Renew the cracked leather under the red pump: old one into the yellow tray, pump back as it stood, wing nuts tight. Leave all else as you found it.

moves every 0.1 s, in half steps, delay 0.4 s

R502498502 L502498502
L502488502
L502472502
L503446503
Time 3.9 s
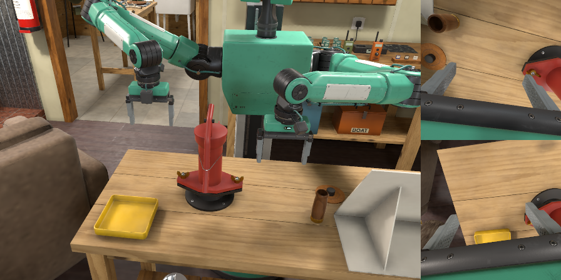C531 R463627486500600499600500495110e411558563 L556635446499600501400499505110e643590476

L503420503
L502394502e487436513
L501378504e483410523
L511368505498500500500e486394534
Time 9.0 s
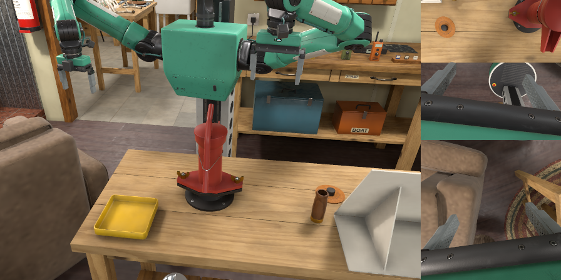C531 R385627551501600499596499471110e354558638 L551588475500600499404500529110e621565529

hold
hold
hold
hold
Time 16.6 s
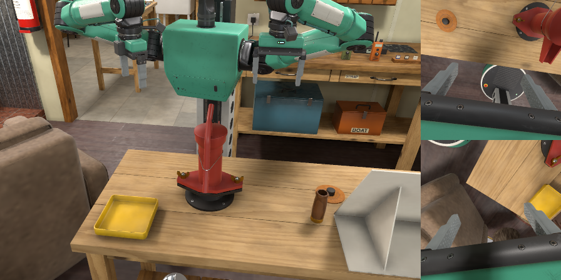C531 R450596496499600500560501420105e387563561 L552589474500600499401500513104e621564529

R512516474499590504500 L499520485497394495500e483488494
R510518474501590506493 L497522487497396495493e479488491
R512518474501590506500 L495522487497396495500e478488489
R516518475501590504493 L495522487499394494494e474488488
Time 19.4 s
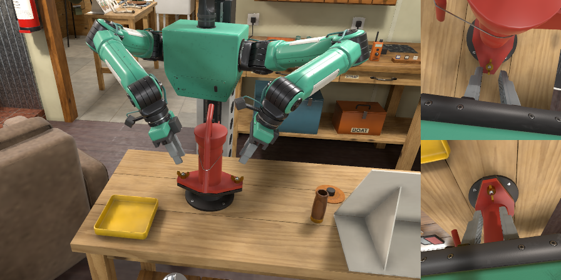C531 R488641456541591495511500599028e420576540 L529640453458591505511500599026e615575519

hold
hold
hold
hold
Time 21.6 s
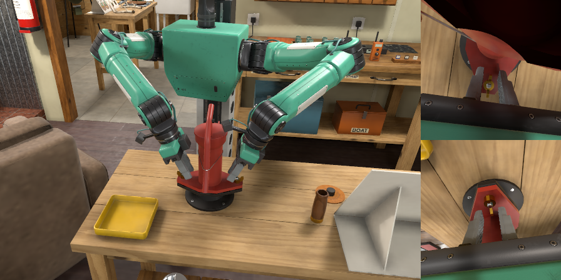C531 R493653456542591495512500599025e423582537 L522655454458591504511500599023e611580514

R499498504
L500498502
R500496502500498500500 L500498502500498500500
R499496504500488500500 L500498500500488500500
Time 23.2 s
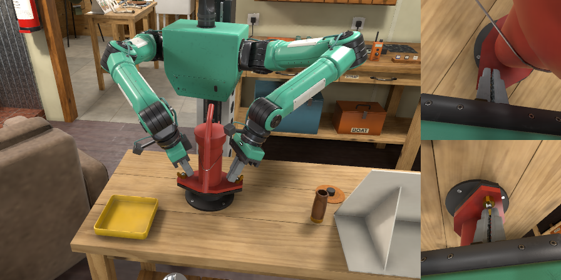C531 R493654459540591515466499594007e431591534 L522655452460591485465500594011e613575517

R495504540500530502500 L499502467500530500500
R490504547500536500500 L505502460500538500500
R480502543500538498500 L514500464500538500500
R459500528500538500500 L538500478498536500500
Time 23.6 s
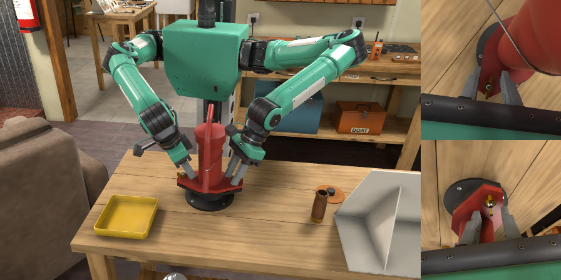C531 R493654459540590516462500593040e431591534 L523655451461591484462500592040e613575517

R447500509502536500500 L552498495498536500500
R452498483502534500500 L547500521498534500500
R475496464500528500500 L526500539498528500500
R503496458500518500500 L494498548498518500500
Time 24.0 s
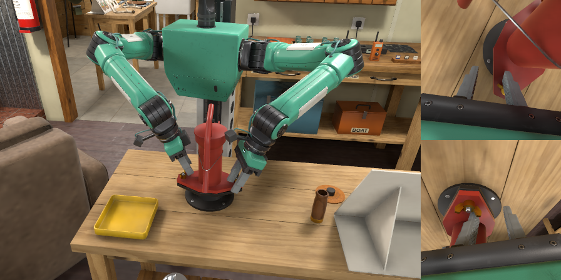C531 R492654467542591506485501599041e417582538 L524656444458591494485499599040e610581513

R525496460 L470498543
R550498478 L447496527500502498500
R560500499 L439496507
R548500523 L448496484
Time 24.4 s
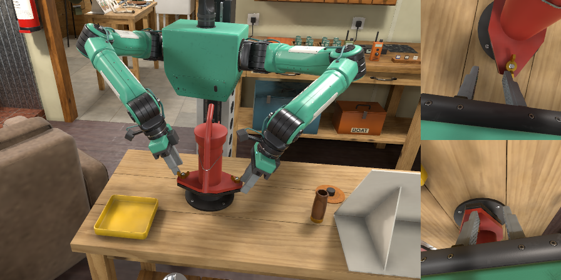C531 R484655464542590497508500600039e411579541 L532656446457590503508500600039e615585515

R526498541 L473496465
R496496548 L503494460
R472496545 L527496463
R449498528e459486518 L550498476e511506505
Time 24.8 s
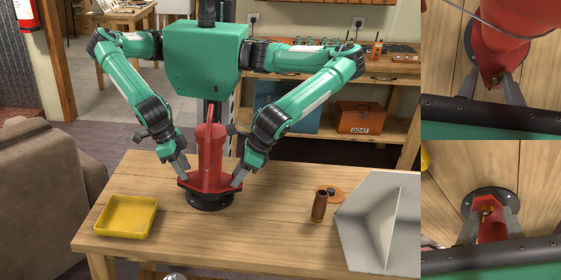C531 R492654459542591495512499599040e420581538 L524656451458591504511501599040e612584513

R439500507e464498513 L560498497
R449498483e484516500 L551498517
R473498465 L526498541
R505496458 L496498546
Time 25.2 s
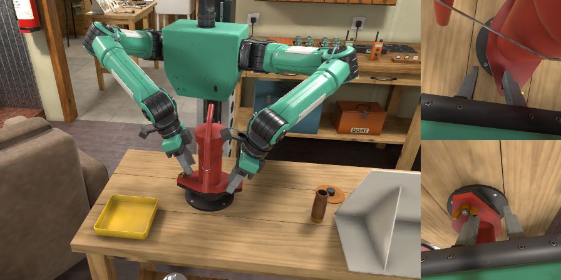C531 R494654466542590495512500599041e415577541 L522656445458591505512500599040e607585510

R527496461 L472498543
R547496480 L449498526
R556498498 L441498509
R541498507 L457496501
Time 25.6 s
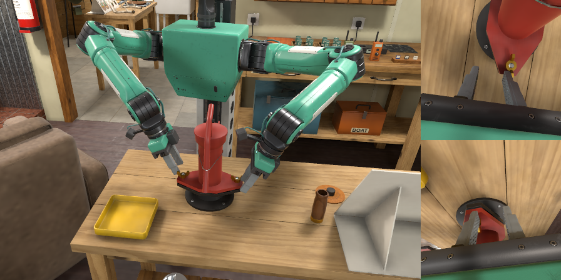C531 R484654464543590496511500599040e411578542 L532656446458591504511501599039e614585515

R515498505 L483496502
L497496503
hold
R501498506 L498498500
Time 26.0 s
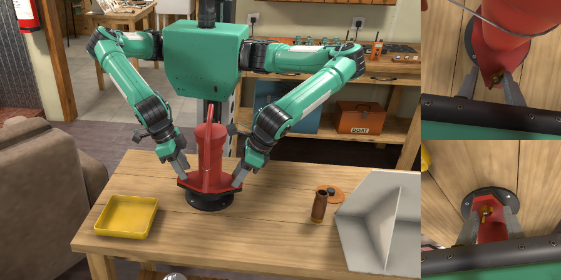C531 R492654459542591496512499599040e420581538 L524656451458591504511501599040e612584513

R507498522 L489498483
R510498537 L487496468
R494498546 L503496460
R472498543 L527496463
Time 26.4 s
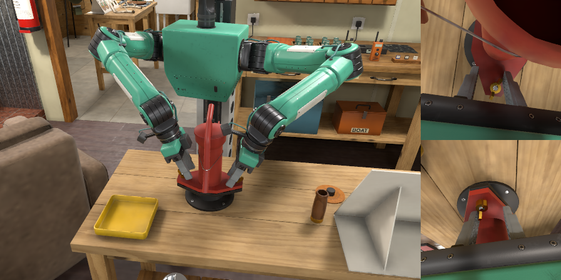C531 R494654459542591495512500599040e421580538 L522656451458591504511500599040e610583513

R449498528 L550498478
R439498507 L558498496
R449500483 L551500517
R471498463 L526498539
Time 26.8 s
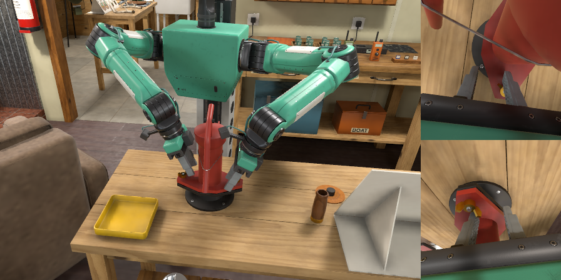C531 R495654464542590495512500599041e418577540 L521656447458591505511500599040e606584510

R501498457 L496498548e517488514
R527496461 L470498545
R550498478 L447498527
R560498499 L439496507
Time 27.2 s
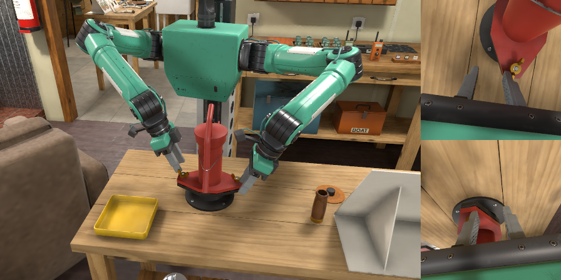C531 R485654466543590495511500599040e410576542 L531655444458591504511500599039e612586513

R550498523 L448496484
R525496542 L470496467
R494496548 L501496459
R470496545 L527494461
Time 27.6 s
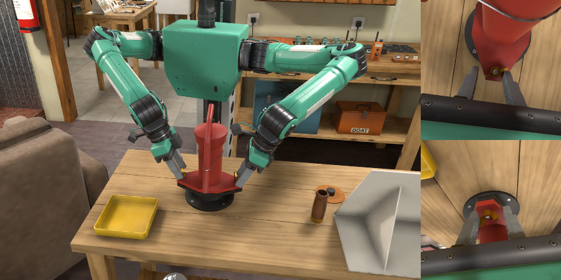C531 R489654459542591496512499599040e418581539 L527656452458591504511501599040e614584515

R449498528 L550498478
R439498507 L560498497
R449500483 L549500521
R475498464 L524498540
